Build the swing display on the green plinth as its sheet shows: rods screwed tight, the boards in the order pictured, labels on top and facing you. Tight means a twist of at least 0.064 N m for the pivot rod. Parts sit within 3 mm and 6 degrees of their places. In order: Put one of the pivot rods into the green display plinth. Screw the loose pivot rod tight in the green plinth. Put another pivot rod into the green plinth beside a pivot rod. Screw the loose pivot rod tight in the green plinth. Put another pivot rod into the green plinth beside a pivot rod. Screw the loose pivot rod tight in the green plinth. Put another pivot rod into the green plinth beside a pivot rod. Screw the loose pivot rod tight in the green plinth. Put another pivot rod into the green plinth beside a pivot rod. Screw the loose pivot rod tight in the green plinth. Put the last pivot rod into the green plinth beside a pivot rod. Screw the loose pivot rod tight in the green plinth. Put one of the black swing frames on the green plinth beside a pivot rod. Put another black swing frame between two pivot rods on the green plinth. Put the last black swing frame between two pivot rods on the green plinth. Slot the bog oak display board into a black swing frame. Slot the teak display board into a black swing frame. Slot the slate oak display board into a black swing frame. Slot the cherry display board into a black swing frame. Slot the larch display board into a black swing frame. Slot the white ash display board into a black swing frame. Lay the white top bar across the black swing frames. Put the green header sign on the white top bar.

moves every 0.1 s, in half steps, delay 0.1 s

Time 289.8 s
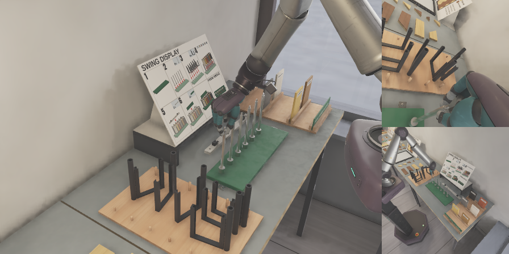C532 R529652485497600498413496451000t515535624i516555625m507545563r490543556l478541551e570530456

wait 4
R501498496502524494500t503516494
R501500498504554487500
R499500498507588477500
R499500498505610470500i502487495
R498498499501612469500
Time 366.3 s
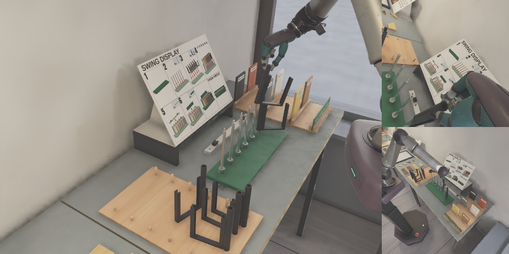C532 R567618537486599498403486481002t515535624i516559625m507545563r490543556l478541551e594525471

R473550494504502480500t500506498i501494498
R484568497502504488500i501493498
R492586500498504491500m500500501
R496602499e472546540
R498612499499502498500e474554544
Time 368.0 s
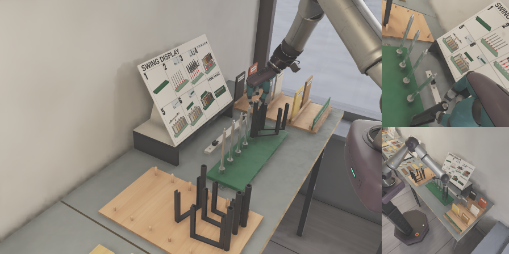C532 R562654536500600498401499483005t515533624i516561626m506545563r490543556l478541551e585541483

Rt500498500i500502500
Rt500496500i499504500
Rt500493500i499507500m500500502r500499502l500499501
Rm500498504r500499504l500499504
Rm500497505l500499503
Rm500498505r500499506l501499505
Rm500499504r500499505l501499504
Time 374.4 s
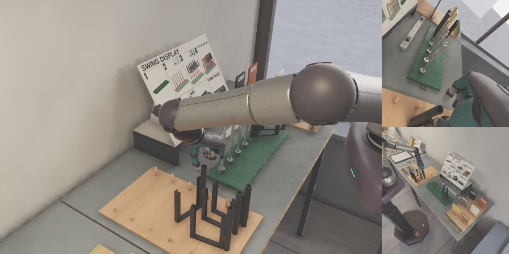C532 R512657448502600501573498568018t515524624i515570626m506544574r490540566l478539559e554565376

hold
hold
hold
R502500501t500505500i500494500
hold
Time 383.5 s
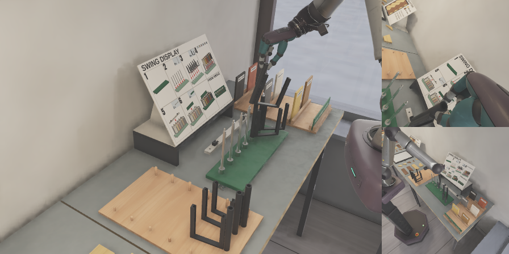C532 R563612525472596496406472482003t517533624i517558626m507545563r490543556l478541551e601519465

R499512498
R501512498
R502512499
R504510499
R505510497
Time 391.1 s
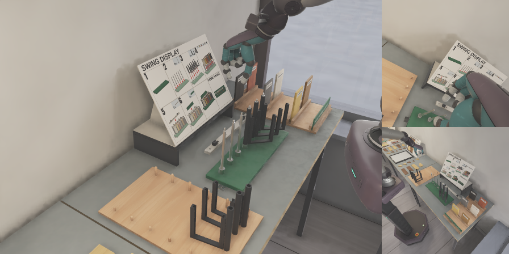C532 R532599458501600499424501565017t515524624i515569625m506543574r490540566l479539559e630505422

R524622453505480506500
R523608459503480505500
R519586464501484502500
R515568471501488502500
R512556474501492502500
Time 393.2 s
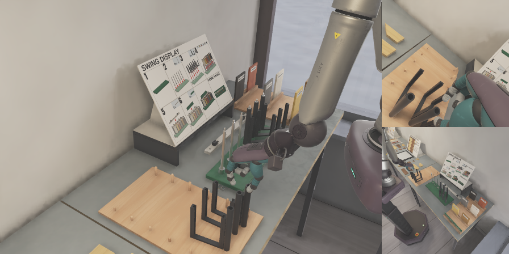C532 R535650420495600504414494551017t515524624i515569625m506543574r490540566l479539559e581515417

hold
R503500505
R504500507
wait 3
R502498501
hold
R502502501
R499512502498500501500
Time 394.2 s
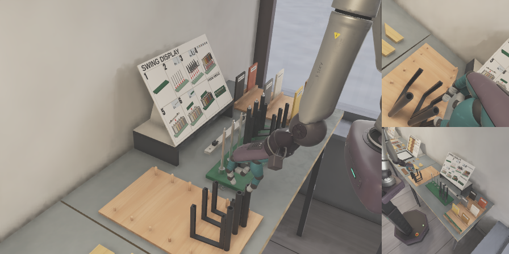C532 R535650421495600504414494551017t515524624i515569625m506543574r490540566l479539559e581515417

R497524503
R497538503
R499544502
R501542502e444538513
R501530502e457530517
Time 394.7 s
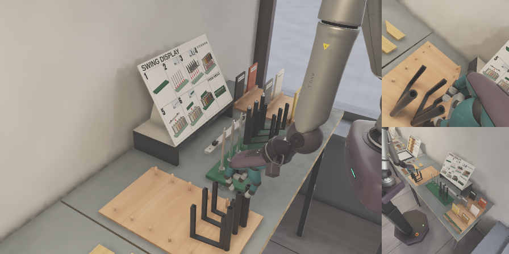C532 R534657421495600503414494551017t515524624i515569625m506543574r490540566l479539559e572521418

R503516503e473518515
R504506501e487508509
hold
Rt500504500i500496500
hold
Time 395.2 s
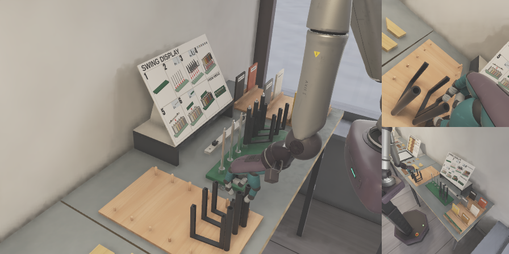C532 R534659421495600503414494551016t515525624i515569625m506543574r490540566l479539559e569523420

Rt500504500i500496500
Rt500504500i500496500
Ri500496500
Rt500503500i500496500
Rt500503500i500496500
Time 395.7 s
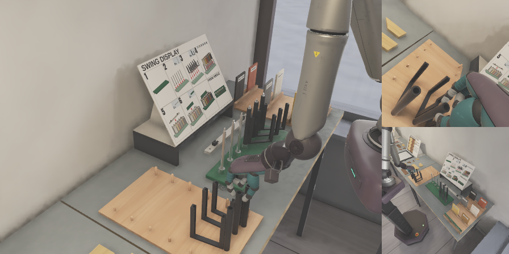C532 R534659421495600503414494551007t515531624i516562625m506543574r490540566l479539559e569523420

Rt499504500i500495500
Rt500499500i500499500
Rt501505498i501494498r500500499
Rt501512496i502488496m500500497r500500497l500500498
Rt502517494i503484494
Rm500500497r500500497l501500497
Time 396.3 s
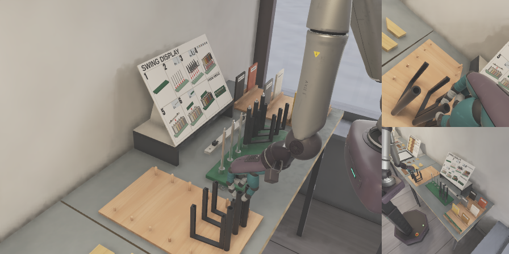C532 R534659421495600503414494551003t515533624i516559625m506543572r490540564l479539558e569523420

Rt501512497i501489496m500500497r500500497
Rt500506499i500495498m500500497r500500497l501501498
Rm500500497r500500497l500500498
Rt501507498m500500497r500500497l500500498
Rm500500497r500501497l500500498
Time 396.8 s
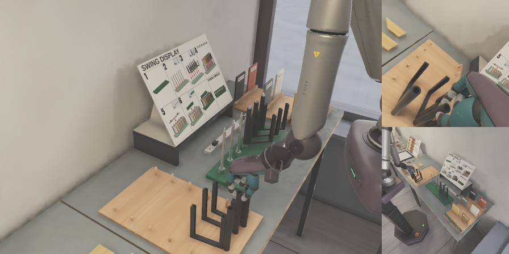C532 R534659421495600503414494551004t515533624i516560625m506544567r490540559l479539554e569523420

hold
R502488501i501493498m500501498l500501499
R501472502
R501442502m500501498r500502499l500501499
R503410503
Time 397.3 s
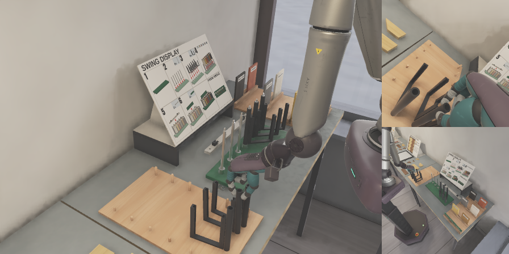C532 R534656421495600503414494551004t515534624i516560625m507545564r490541557l478541552e573520420

R503382503
R503364503500500500500
R505356506t501507498i501491497
R503356511t501509498i502489497r499501499l500501499
R507378525498506499500t501511497i502488496
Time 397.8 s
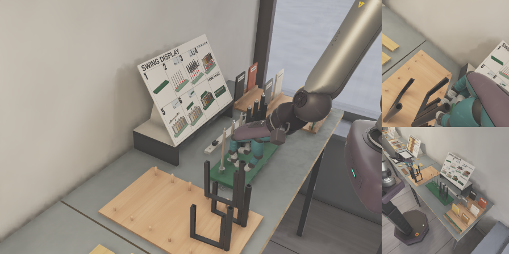C532 R534630422494600503415494552004t515534624i516560625m507545563r490543557l478541552e608505421

R510408543499516498500t501513496i502487496
R506442550499530498500t501515495i502485495
R500464550499540496500t502515495i503484494
R491480550499546498500t502516495i503483494
R486484552499548498500
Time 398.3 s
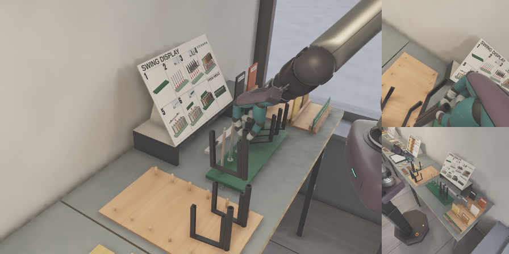C532 R535616431496600503426496568002t515534624i516559625m507545563r490543556l478542551e622504422

R482488559499550498500
R479486565501552498500
R475486570501552498500
R473486571500550500500
R474486574500550500500
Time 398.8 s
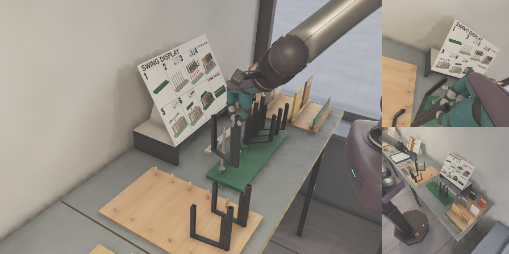C532 R530614444499600503455497589002t515535624i516559625m507545563r490543556l478542551e613505423

R474486574500550500500
R476486574500550500500
R476486574500550500500
R480486573500550500500
R487486573500550500500
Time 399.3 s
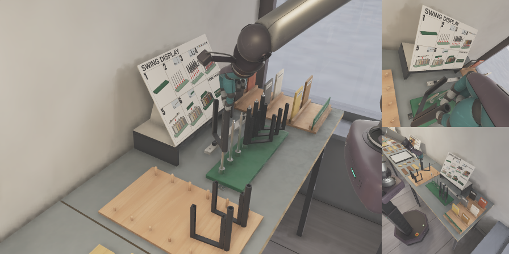C532 R525611459500600503489497599002t515535624i516559625m507545563r490543556l478542551e602507424

R494486569498550499500
R500486569498550499500
R507486567496550501500
R515486563496550501500
R525486557495550503500t503515495
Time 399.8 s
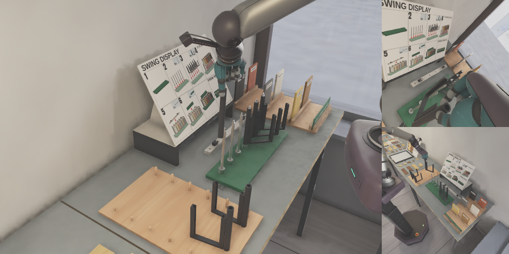C532 R525609472500600500525500597002t515535624i516559625m507545563r490543556l478542551e593509427

R531488551493550502500
R538488547493550504500
R544490542493548504500
R551490540492548506500
R556490537492548506500
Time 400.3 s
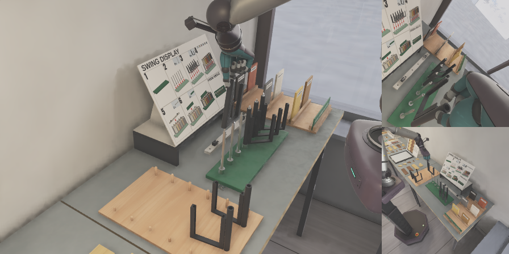C532 R532607481497600496556505583002t516534624i516559625m507545563r490543556l478542551e592510430

R558492536491550508500
R559492534493550508500
R559494532493550508500
R557494532493550508500
R553494531493548508500
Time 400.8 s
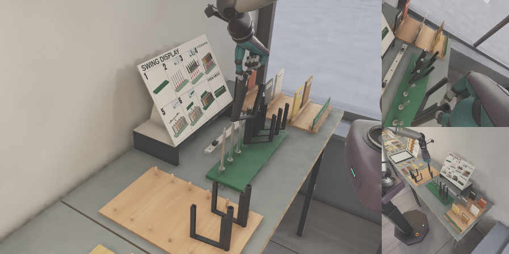C532 R543605488489599493581513557002t516534624i516559625m507545563r490543556l478542551e594509432

R547494531495548509500
R540494528498548508500
R533494531498550508500
R529496550498542506500
R529498578499532504500
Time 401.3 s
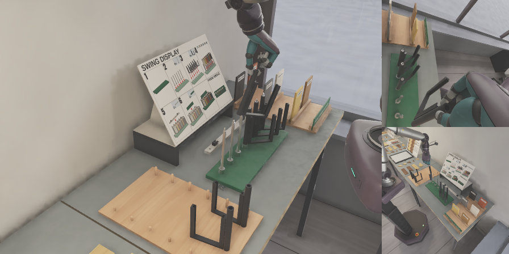C532 R550604495481598496594519527002t516534624i516559625m507545563r490543556l478542551e594510434

R529510598499520502500
R527526604
R520540579
R513542546
R507532517
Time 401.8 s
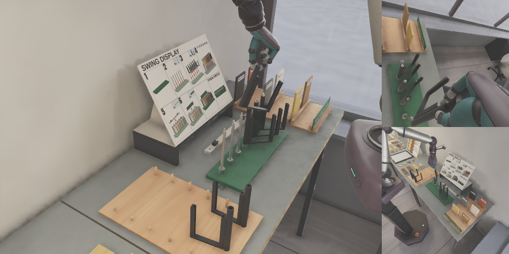C532 R555610512480598497596520518002t516534624i516559625m507545563r490543556l478542551e587514443

hold
hold
hold
hold
hold
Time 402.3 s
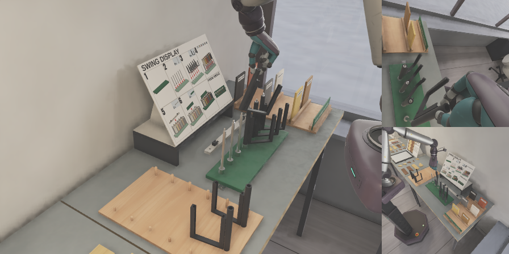C532 R555612513480598497596520518002t516534624i516559625m507545563r490543556l478542551e586515444

hold
R501498496e507498504
hold
hold
hold
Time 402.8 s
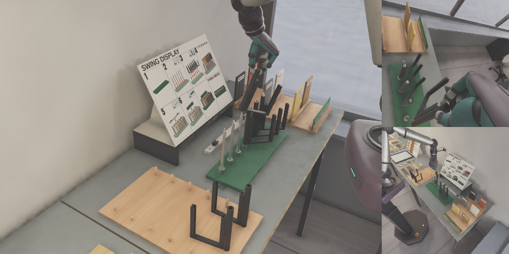C532 R555612513480598497596520518002t516534624i516559625m507545563r490543556l478542551e587515444

hold
R502500499
R504504499
R506506500
R506508500
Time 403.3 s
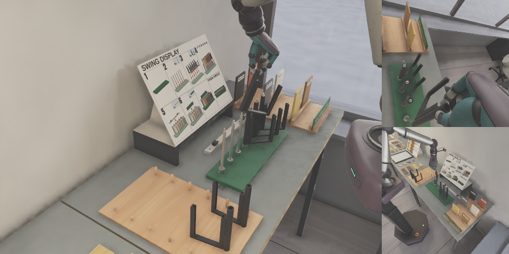C532 R555612512480598497596520518002t516534624i516559625m507545563r490543556l478542551e587515444

R506510502
R504512501
R504512501
R504510499
R506510500
